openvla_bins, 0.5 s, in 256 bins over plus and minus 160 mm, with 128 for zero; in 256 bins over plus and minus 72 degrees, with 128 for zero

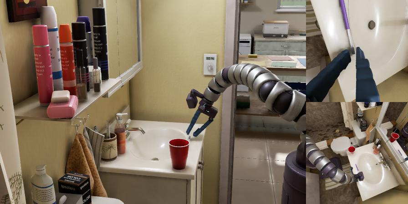R 196 162 2048, -43 83 35, -88 -47 2, 19. Camera 800, -2 -96 -29

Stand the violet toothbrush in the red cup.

125 137 132 128 128 128 42
